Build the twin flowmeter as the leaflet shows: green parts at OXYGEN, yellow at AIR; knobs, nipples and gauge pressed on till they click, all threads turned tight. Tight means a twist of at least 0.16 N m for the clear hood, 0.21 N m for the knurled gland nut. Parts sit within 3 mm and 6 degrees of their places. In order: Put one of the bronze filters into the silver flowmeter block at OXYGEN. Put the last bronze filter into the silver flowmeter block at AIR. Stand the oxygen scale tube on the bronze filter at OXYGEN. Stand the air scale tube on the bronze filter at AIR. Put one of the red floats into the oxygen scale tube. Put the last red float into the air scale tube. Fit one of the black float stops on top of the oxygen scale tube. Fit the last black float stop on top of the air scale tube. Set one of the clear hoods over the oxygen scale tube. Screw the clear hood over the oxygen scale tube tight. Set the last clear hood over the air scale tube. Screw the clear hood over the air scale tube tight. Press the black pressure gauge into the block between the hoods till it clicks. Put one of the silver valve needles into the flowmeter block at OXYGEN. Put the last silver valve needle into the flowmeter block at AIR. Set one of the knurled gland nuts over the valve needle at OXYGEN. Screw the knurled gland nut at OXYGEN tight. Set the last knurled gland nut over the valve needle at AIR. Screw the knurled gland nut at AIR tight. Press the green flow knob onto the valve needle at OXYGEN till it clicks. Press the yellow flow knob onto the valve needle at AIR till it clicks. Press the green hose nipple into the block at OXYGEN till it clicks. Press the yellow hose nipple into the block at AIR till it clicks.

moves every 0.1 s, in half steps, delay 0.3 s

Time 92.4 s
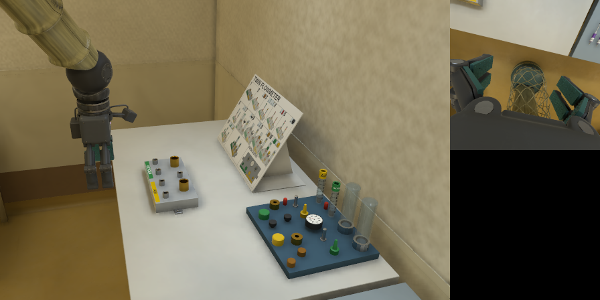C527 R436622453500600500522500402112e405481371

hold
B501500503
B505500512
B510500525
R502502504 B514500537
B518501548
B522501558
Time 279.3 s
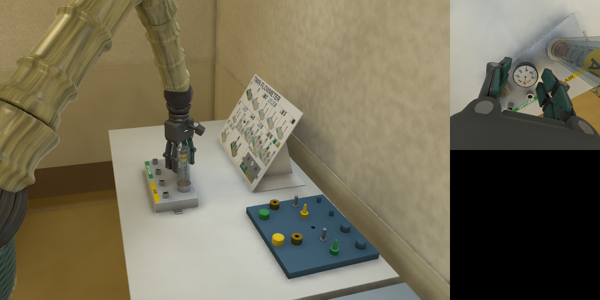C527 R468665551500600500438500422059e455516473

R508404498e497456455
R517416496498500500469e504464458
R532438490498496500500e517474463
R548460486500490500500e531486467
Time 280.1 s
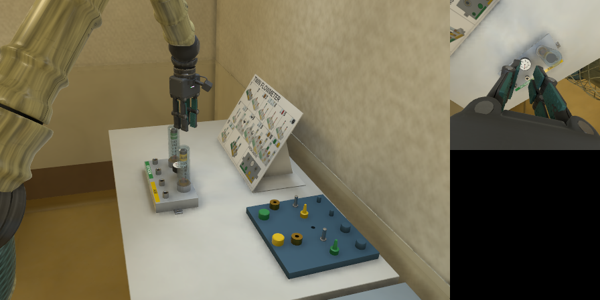C527 R474630548500600500441500420028e457499455

R595538468500478498500e571532480
R596536470500478498500e569534479
R596536470500480500500e569538479
R596536470500480500500e566538477
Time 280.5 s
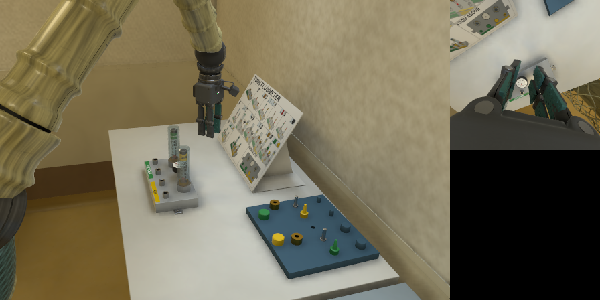C527 R494634542499600500455500411028e472503449

R596536470500478498500e564540476
R595536468500478498500
R594536470500480500500
R594536470500480500500
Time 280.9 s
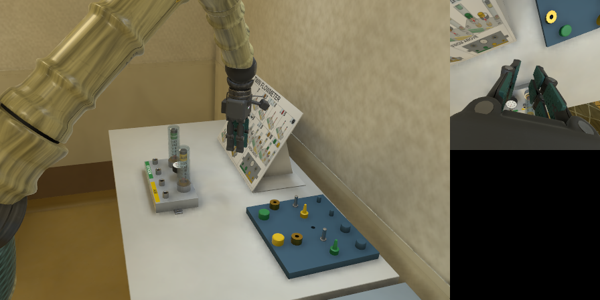C527 R515642534499600500470500405028e487511443

R594536470501478498500e557548471
R588534472501480498500e553548472
R578530474500482500500e544544479
R569526479500484500500e535538483
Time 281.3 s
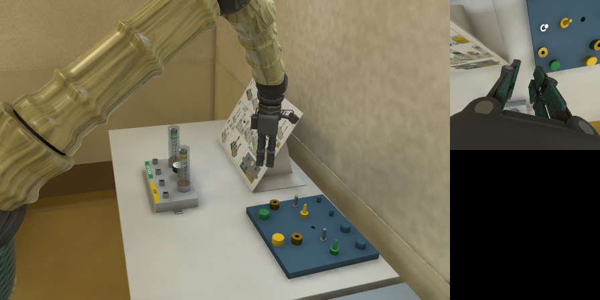C527 R536650527499600499486499401028e501521438

R555522482500488498500e527532485
R542518485500490498500
R529516491
R517520494501496498500
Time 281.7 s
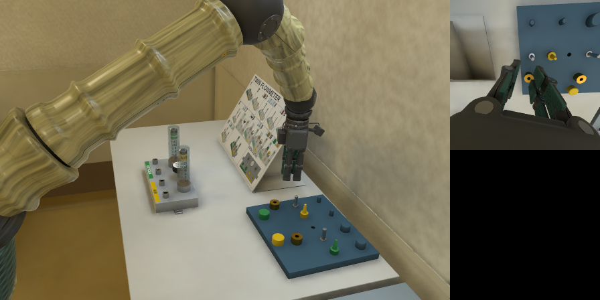C527 R554657521499600500500500400028e511531432

R508520498
R502514500500500500500
R500508500
R500502500
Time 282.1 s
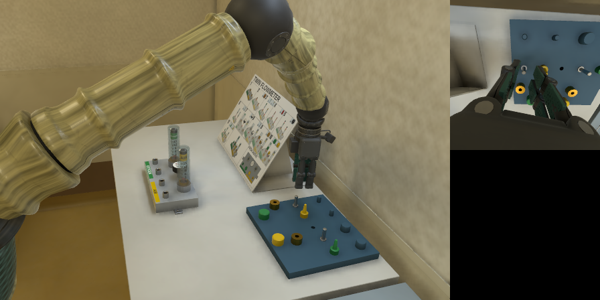C527 R561662518500600500506500400028e514536431

hold
hold
hold
R498512500
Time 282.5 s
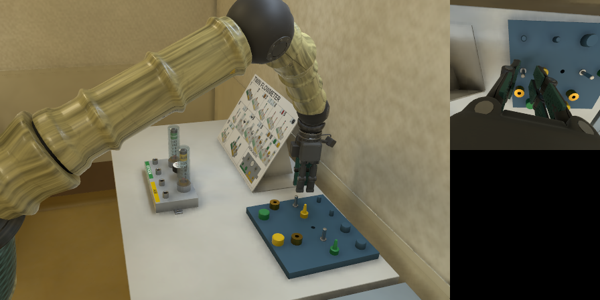C527 R562664518500600500506500400028e515538431

R498526500
R498538500
R500542500
R500538500
R498530500
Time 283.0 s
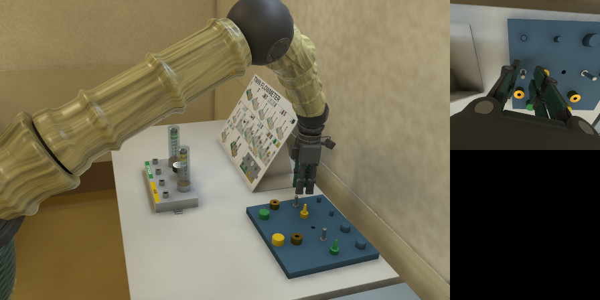C527 R562667518500600500506500400028e515539432

R496520501e506514500
R498512500
hold
hold
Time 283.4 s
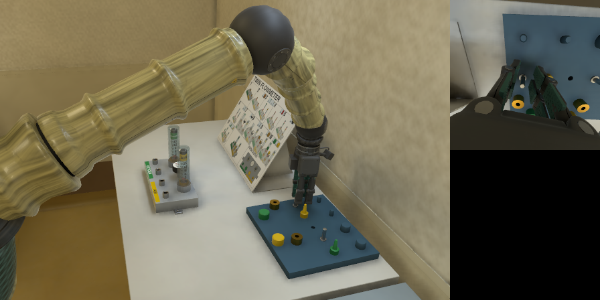C527 R562675518500600500506500400028e516544435

R498498500500500500479
hold
hold
hold
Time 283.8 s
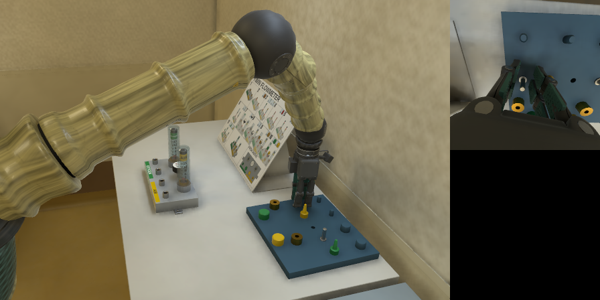C527 R562677518500600500506500400028e517545435

hold
hold
R500484500
R500468500
R496460501
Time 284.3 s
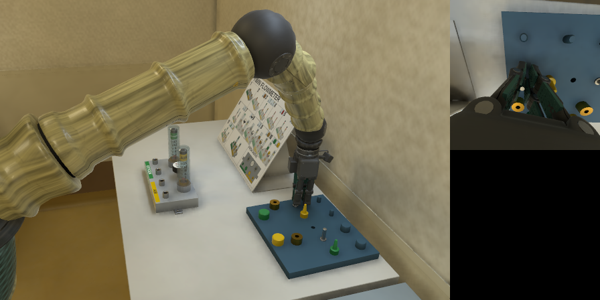C527 R562677518500600500506500400009e517545435

R490462502
R473472507
R454482514500504500500
R429482522500508500500e471466517
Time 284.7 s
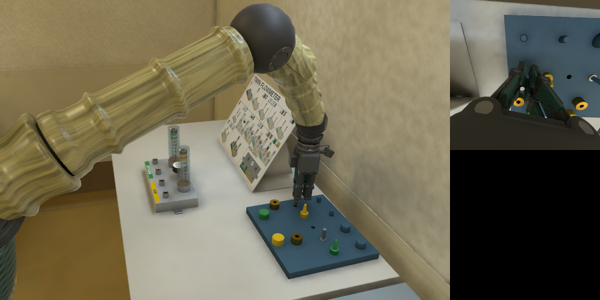C527 R562671518500600500506500400009e516542433

R408480529500508500500e463462526
R399478532500508500500e456458530
R400480529498510500500e454460530
R402480529500510500500e452462531
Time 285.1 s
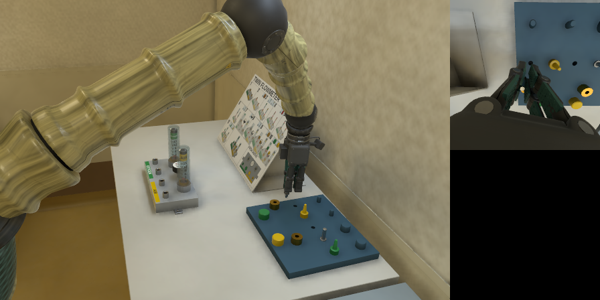C527 R552667521500600500503500400009e512535435

R402482529500508500500e450464531
R400480529500508502500
R400480529499508502500
R403478531500510500500
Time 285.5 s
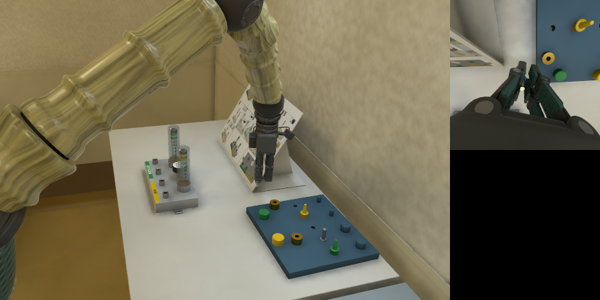C527 R530662528500600500496500400009e501526442

R403480531500510500500e444472531
R400480529500508502500e447476528
R402480529500508502500e443476529
R402480529500510500500e439478530
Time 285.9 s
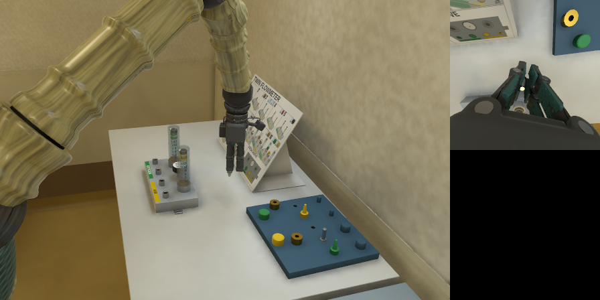C527 R509658535501600500489500401009e488518450

R403480531500510500500e439480528
R402482529500508500500e439482528
R408482527500508502500
R418482525500508502500
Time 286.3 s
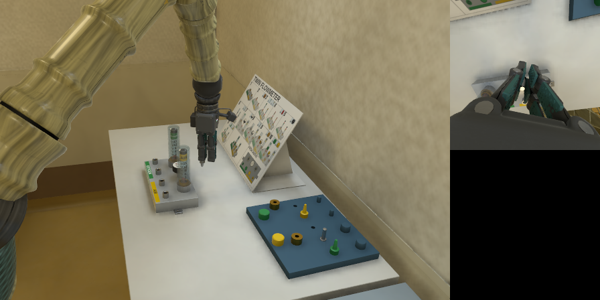C527 R487654542500600500482500402009e475512457

R427488522500506500500
R439498519500506500500
R452506516500506502500
R466516511
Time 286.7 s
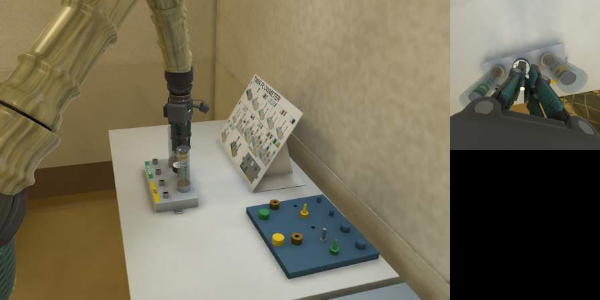C527 R467650549500600500476500403009e462509462

R475524506500502500500e490514519
R481532505
R486538503
R492532502
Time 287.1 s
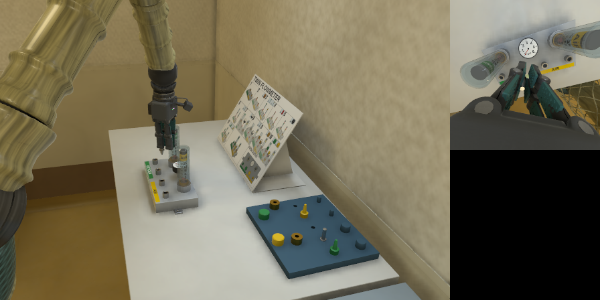C527 R456651552500600500472500404009e454509467

R498520500
hold
hold
hold
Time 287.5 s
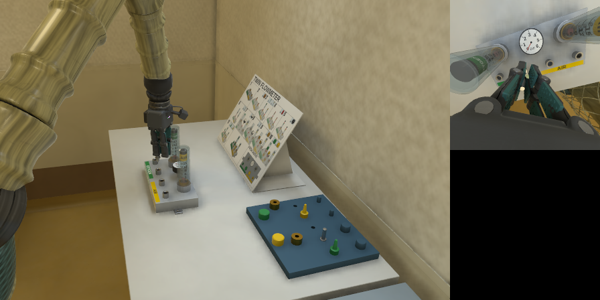C527 R453659554500600500472500404009e452513472

hold
R500500500
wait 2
R498512499
R498524499
